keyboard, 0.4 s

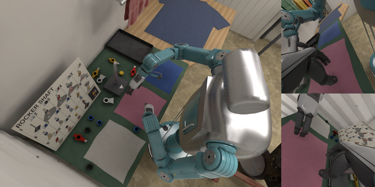R 68 938 472, -3 100 3, -74 0 -68, 50, tips 15 15 124, 21 79 125, 4 79 125. L 145 954 319, -5 100 1, -5 0 -100, 50, tips 15 -14 124, 21 -79 125, 4 -80 125. Base. Camera 1012, 10 90 43, 99 -11 0

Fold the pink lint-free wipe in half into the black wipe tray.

R> a12 f14 s16 q10 j1 L> d22 f5 w19 e13
